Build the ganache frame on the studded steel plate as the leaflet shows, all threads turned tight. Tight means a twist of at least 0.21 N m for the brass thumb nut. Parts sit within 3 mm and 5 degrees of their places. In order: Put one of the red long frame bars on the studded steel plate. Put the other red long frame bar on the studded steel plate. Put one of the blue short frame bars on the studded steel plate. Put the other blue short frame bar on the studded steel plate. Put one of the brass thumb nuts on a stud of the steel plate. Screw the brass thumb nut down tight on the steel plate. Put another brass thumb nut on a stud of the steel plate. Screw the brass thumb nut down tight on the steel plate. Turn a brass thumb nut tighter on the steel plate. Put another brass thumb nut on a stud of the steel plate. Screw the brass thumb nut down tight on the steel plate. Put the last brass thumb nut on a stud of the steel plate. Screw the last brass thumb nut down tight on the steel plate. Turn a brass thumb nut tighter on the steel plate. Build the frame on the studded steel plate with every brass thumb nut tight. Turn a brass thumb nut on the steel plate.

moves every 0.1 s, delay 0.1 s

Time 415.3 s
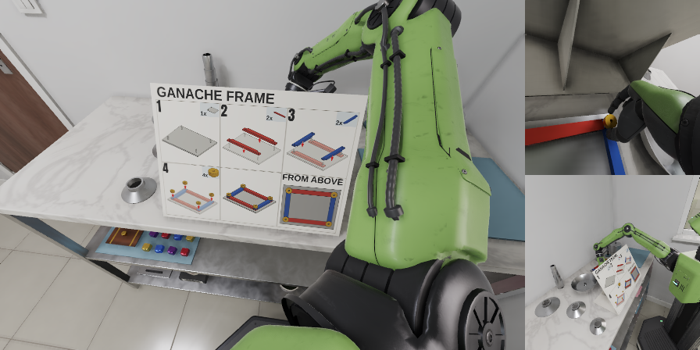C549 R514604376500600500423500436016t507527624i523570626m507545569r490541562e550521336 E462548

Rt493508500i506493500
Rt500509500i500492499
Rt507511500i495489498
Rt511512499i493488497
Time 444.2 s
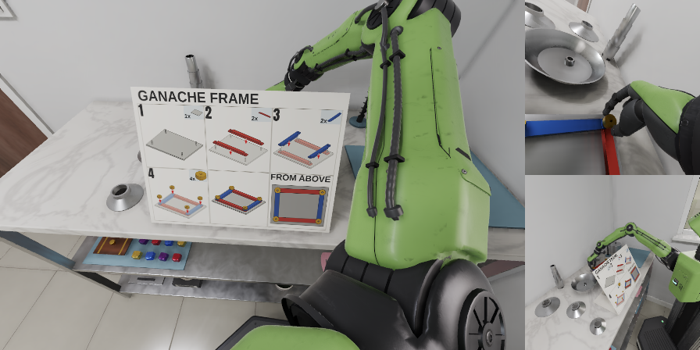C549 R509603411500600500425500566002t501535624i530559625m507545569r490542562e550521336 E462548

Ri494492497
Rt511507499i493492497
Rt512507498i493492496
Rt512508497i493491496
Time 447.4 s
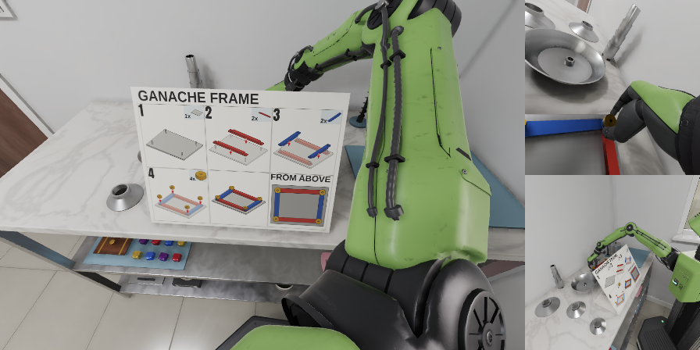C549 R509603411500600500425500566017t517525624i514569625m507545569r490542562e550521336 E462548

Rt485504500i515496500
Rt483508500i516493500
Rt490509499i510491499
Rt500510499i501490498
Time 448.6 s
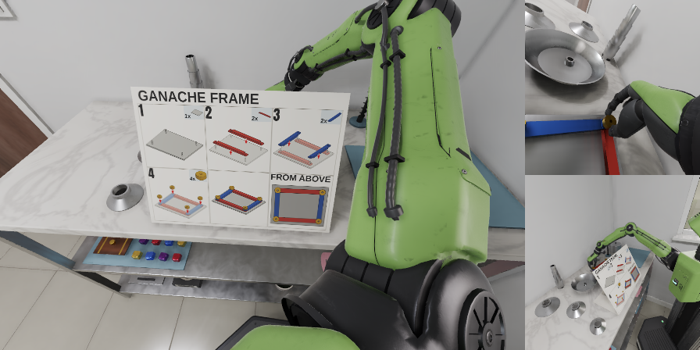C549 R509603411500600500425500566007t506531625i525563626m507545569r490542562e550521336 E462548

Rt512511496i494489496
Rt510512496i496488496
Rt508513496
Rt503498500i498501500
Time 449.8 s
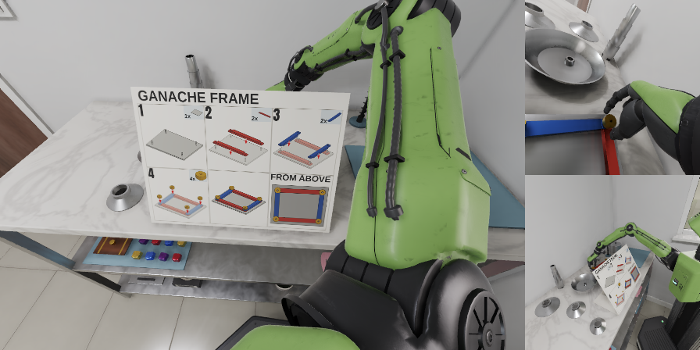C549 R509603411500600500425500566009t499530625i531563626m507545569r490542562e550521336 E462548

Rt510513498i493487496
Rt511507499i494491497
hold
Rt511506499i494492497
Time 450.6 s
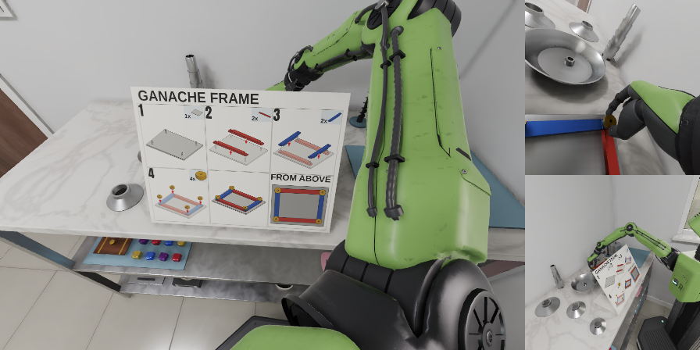C549 R509603411500600500425500566009t507531625i523564626m507545569r490542562e550521336 E462548

Rt511512496i495488496
Rt510513496
Rt504499500i497500500
Rt502496500i499503500
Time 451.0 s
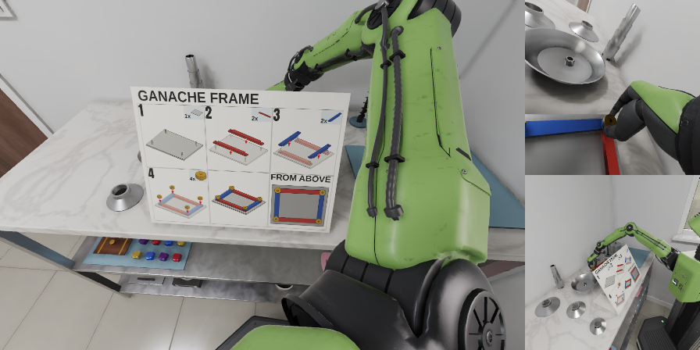C549 R509603411500600500425500566012t516529625i515566625m507545569r490542562e550521336 E462548

Rt501495500i499504500
Rt497496500i503503500
Rt490499500i510500500
Rt484504500i515496500
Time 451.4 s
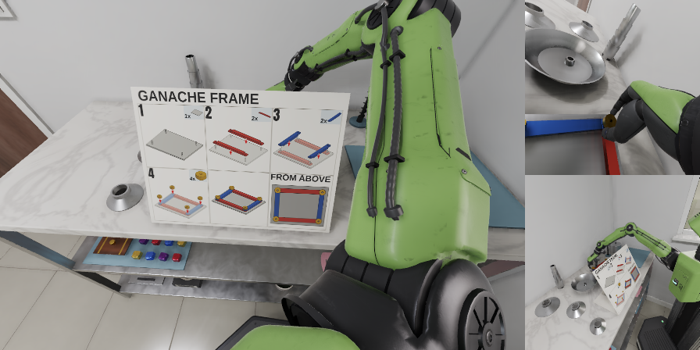C549 R509603411500600500425500566018t515524625i516570626m507545569r490542562e550521336 E462548

Rt484508500i515492500
Rt491509499i508491499
Rt501511499i499490498
Rt509513499i494488497
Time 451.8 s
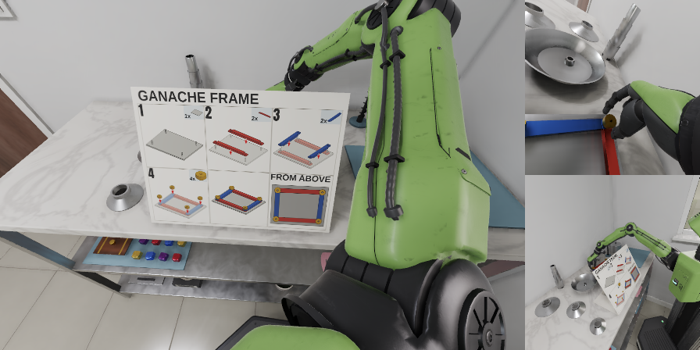C549 R509603411500600500425500566007t498531624i532561625m507545569r490542562e550521336 E462548

Rt510512499i493488497
Rt510507500i494491498
Rt511507499i494492497
Rt512507498i493492496
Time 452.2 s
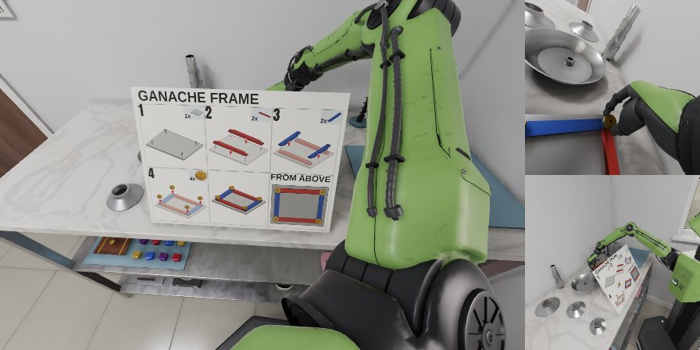C549 R509603411500600500425500566003t502534625i529560626m507545569r490542562e550521336 E462548

Rt512508498i493492496
Rt513509497i493491496
Rt512510496i493490496
Rt512511496i494489496
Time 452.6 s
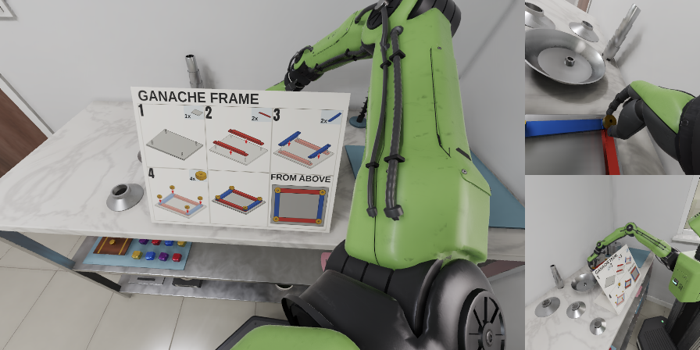C549 R509603411500600500425500566009t508530625i523564626m507545569r490542562e550521336 E462548

Rt510512496
Rt508513496i498487496
Rt503497500i498502500
Rt501495500i498504500
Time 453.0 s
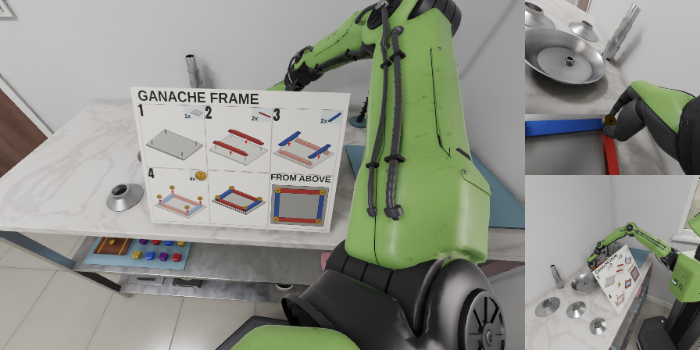C549 R509603411500600500425500566012t516529624i515566625m507545569r490542562e550521336 E462548

Rt499495500i501504500
Rt492497500i506502500
Rt486502500i513498500
Rt483507500i516493500
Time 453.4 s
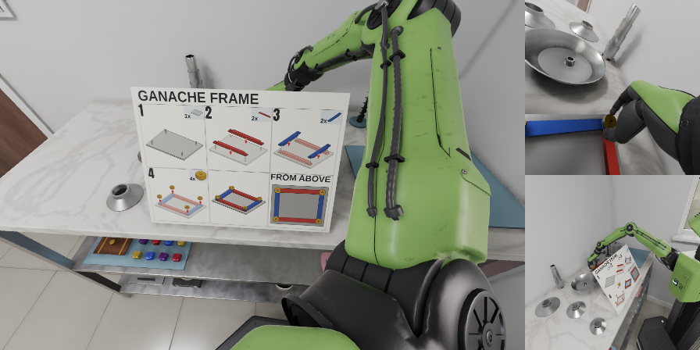C549 R509603411500600500425500566018t513524624i518570626m507545569r490542562e550521336 E462548

Rt488509500i511492500
Rt497510500i503490499
Rt506512499i495488497
Rt510513498i493487496
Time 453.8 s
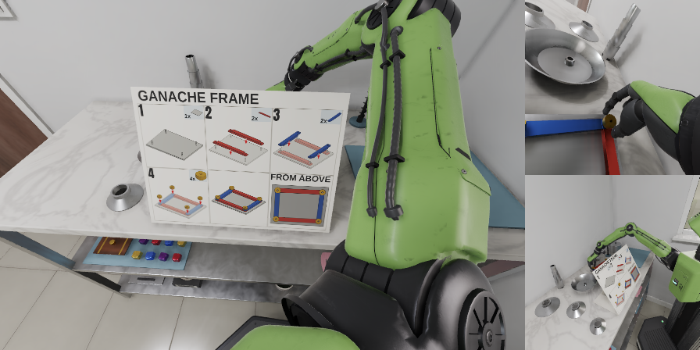C549 R509603411500600500425500566004t499533625i531560625m507545569r490542562e550521336 E462548

Rt511507499i494491497
hold
R500500500t512506499i494492497
Rt512507498i493492496
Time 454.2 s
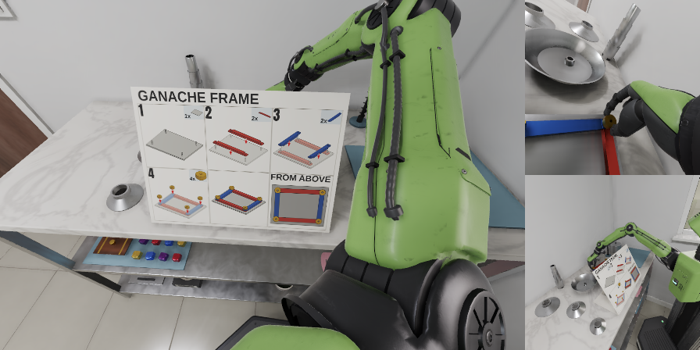C549 R509603411500600500425500566004t503534625i529560625m507545569r490542562e550521336 E462548

Rt512508497i492491496
Rt512509497i492490496
Rt512511496i494489496
Rt511512496i496488496
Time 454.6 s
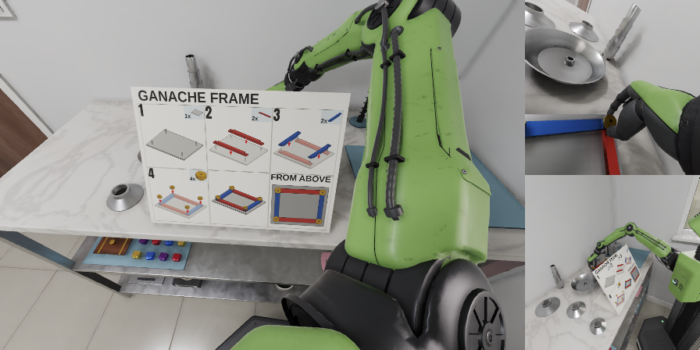C549 R509603411500600500425500566010t510529625i520565626m507545569r490542562e550521336 E462548

Rt509513496
Rt504499500i498501500
Rt502495500i498504500
Rt501495500
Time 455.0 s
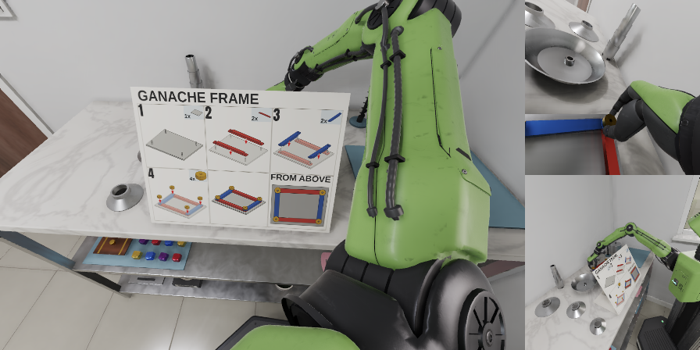C549 R509603411500600500425500566013t516528624i516567626m507545569r490542562e550521336 E462548

Rt495496500i503502500
Rt488500500i511499500
Rt483505500i515495500
Rt485508500i514492500
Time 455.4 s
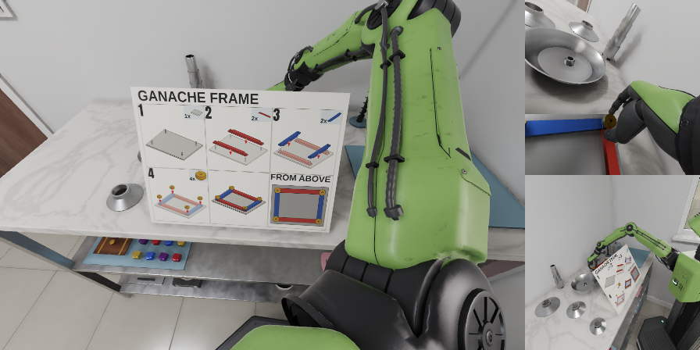C549 R509603411500600500425500566018t509524625i522569626m507545569r490542562e550521336 E462548

Rt493510500i506491499
Rt503512499i498489498
Rt510513499i493487497
Rt512508499i494490497
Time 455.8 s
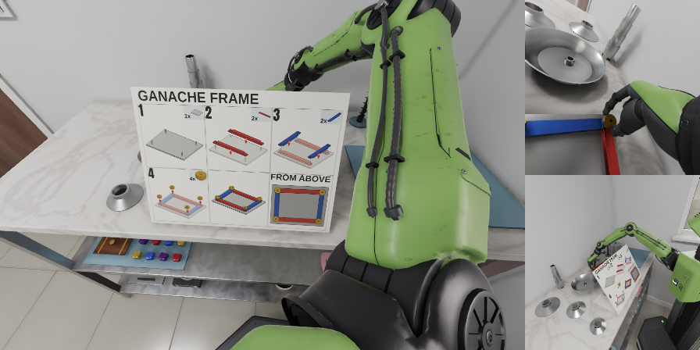C549 R509603411500600500425500566002t500535624i530559625m507545569r490542562e550521336 E462548

Ri494491497
Rt511506499i494492497
Rt511507498i493492496
Rt512508498i493491496
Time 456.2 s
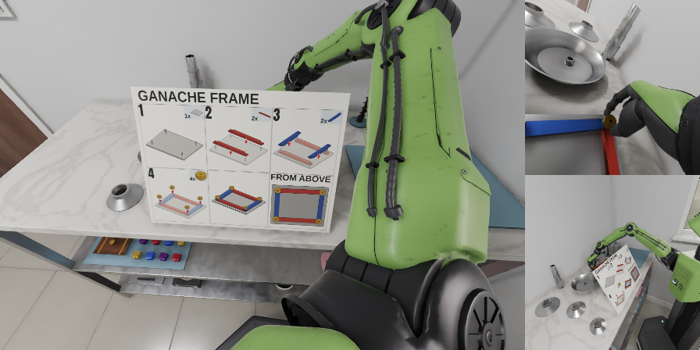C549 R509603411500600500425500566005t504533625i527561626m507545569r490542562e550521336 E462548

Rt512509497i493490496
Rt512510497i493489496
Rt511511496i494488496
Rt510512496
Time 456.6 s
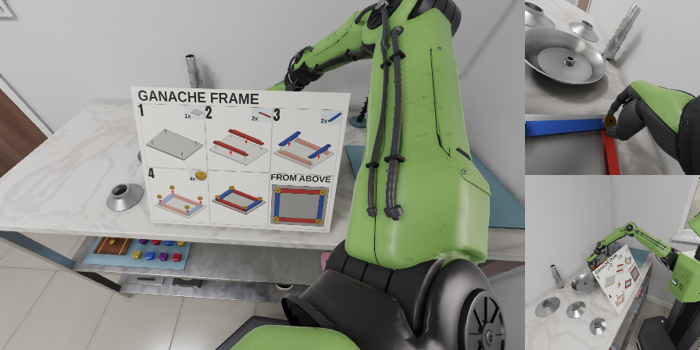C549 R509603411500600500425500566011t511529625i519565626m507545569r490542562e550521336 E462548

Rt505499500i498500500
Rt502497500i499503500
Rt501495500i499504500
Rt498496499i501503499
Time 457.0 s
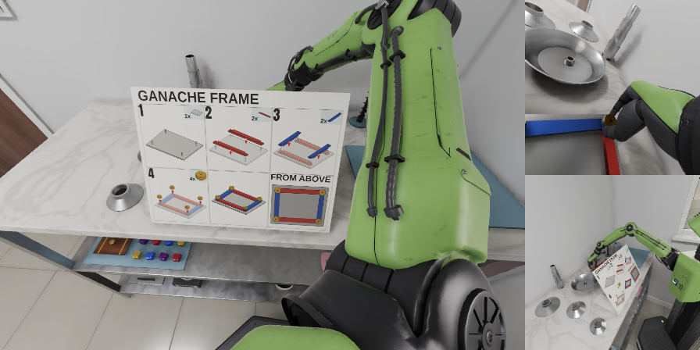C549 R509603411500600500425500566015t517527625i515568626m507545569r490542562e550521336 E462548

Rt491498500i508500500
Rt485503500i514496500
Rt483507500i515493500
Rt490509500i510492500
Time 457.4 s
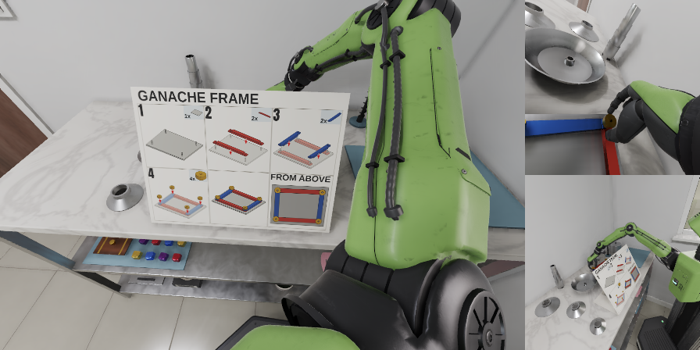C549 R509603411500600500425500566016t506525625i525568626m507545569r490542562e550521336 E462548

Rt499511500i501491499
Rt508513499i495488497
Rt510513498i493487496
Rt510507499i494491497
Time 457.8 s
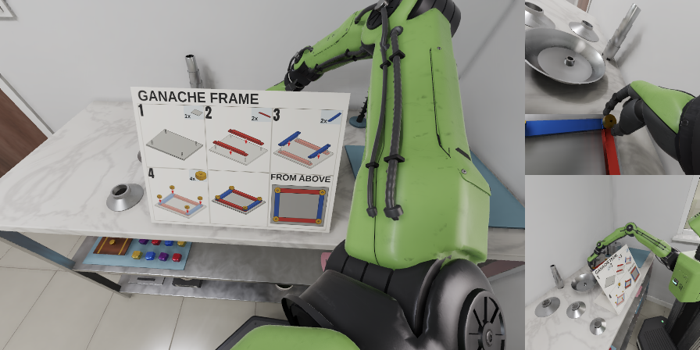C549 R509603411500600500425500566002t501535625i530559625m507545569r490542562e550521336 E462548

Rt511506499
Rt511506499i493492497
Rt512507498i493491496
Rt512508497i492491496
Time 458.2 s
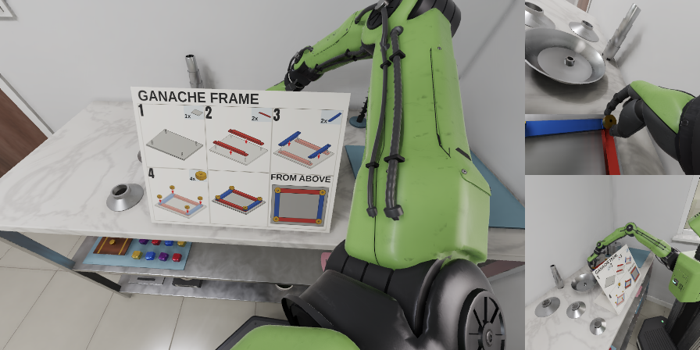C549 R509603411500600500425500566006t504532625i527562626m507545569r490542562e550521336 E462548

Rt512510497i493490496
Rt512511496i494489496
Rt510512496i496488496
Rt508513496
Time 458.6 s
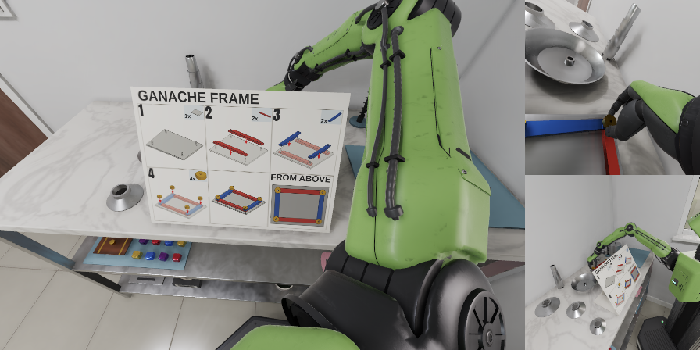C549 R509603411500600500425500566011t513529625i517566626m507545569r490542562e550521336 E462548

Rt503498500i498501500
Rt501495500i499504500
Rt500495500
Rt494497500i505502500
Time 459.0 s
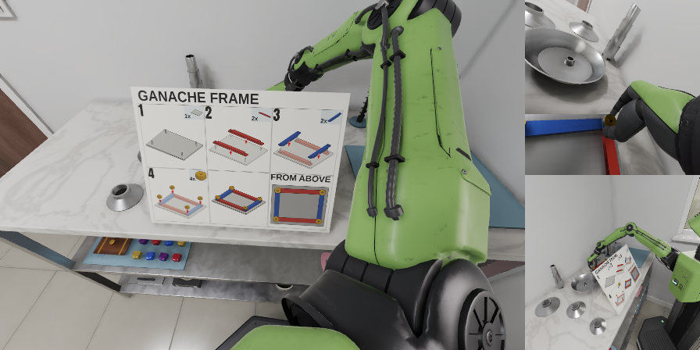C549 R509603411500600500425500566016t517526624i515569626m507545569r490542562e550521336 E462548

Rt487501500i512498500
Rt483506500i516494500
Rt487508500i513492500
Rt496510500i505491499
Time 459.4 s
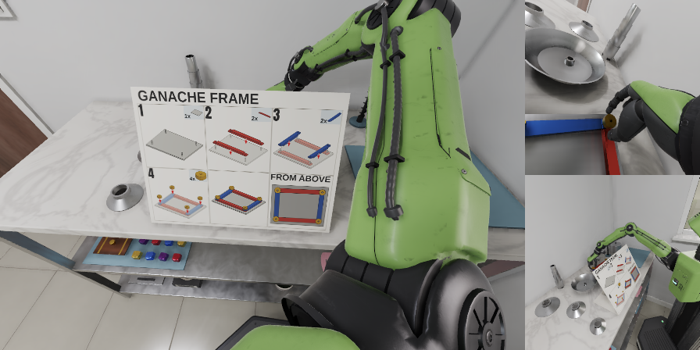C549 R509603411500600500425500566013t502527625i528566626m507545569r490542562e550521336 E462548

Rt505512499i497489498
Rt510513498i493487496
Rt511508499i494491497
Ri494491497
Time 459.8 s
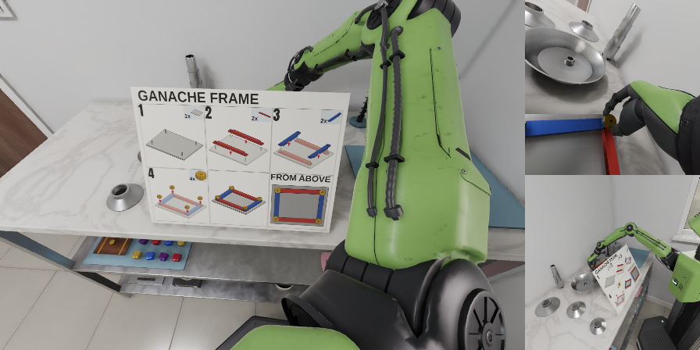C549 R509603411500600500425500566002t501535624i530559625m507545569r490542562e550521336 E462548

Rt511506499i494492497
Rt511507498i493492496
Rt512508497i492491496
Rt512509497i492491496
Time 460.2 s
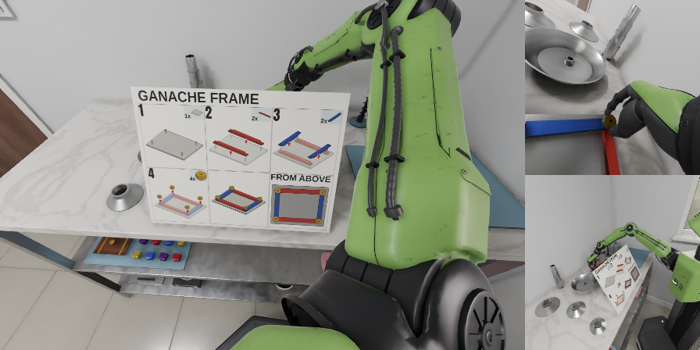C549 R509603411500600500425500566007t505532625i526562625m507545569r490542562e550521336 E462548

Rt512510496i493489496
R500500500t511512496i495488496
Rt509513496
Rt504499500i498500500
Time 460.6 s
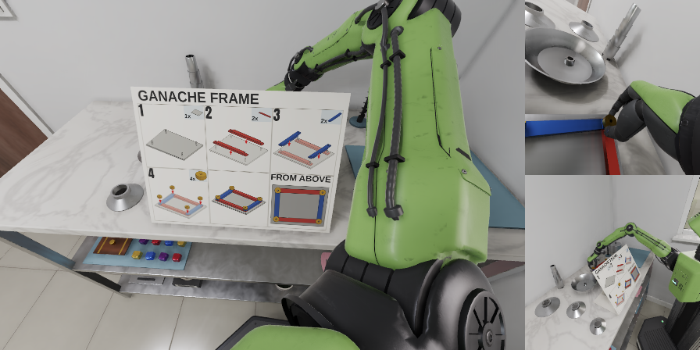C549 R509604411500600500425500566011t514529624i516565625m507545569r490542562e550521336 E462548

Rt502496500i499503500
Rt501495500i499504500
Rt496496500i502503500
Rt489499500i509500500
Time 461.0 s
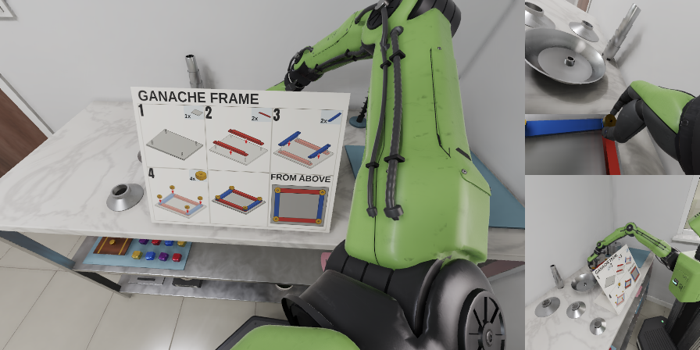C549 R509603411500600500425500566017t517525624i515569626m507545569r490542562e550521336 E462548

Rt484504500i515495500
Rt484508500i515492500
Rt491509500i508492499
Rt501511499i499490498
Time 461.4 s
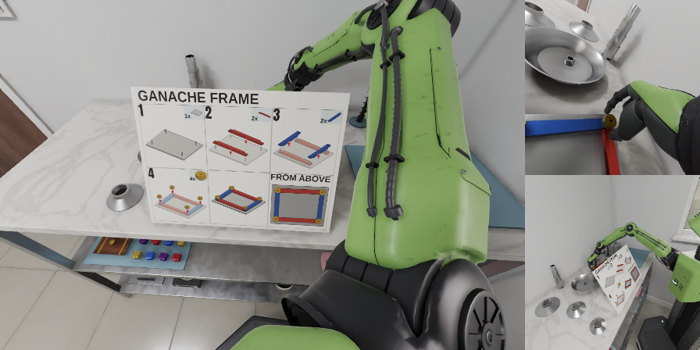C549 R509603411500600500425500566011t499528625i531564626m507545569r490542562e550521336 E462548

Rt509513499i494488497
Rt510512499i493488497
Rt511507500i495491498
Rt511506499i494492497
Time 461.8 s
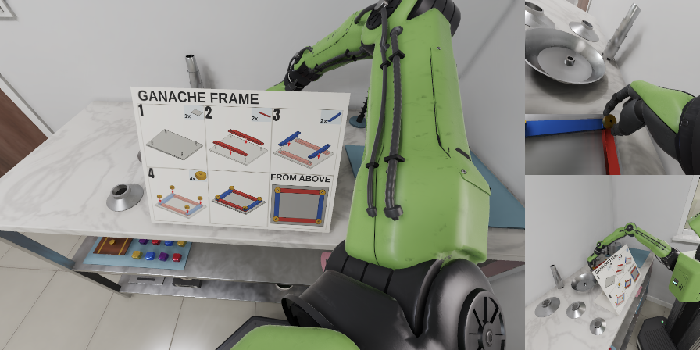C549 R509603411500600500425500566002t501535624i529559625m507545569r490542562e550521336 E462548

Rt512507498i493492496
Rt512507498
Rt512509497i493491496
Rt512510496i493490496
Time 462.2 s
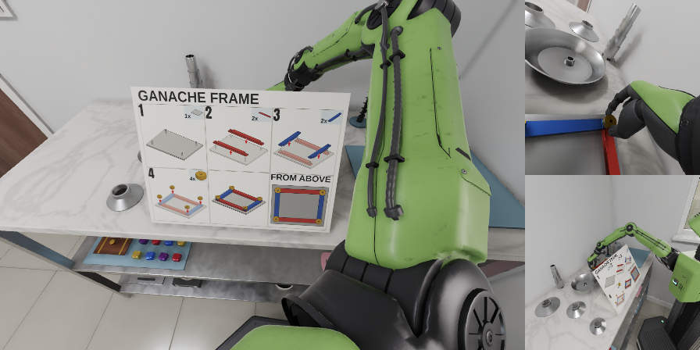C549 R509603411500600500425500566008t506531625i525563626m507545569r490542562e550521336 E462548

Rt512511496i493489496
Rt511512496
hold
Rt503497500i499502500
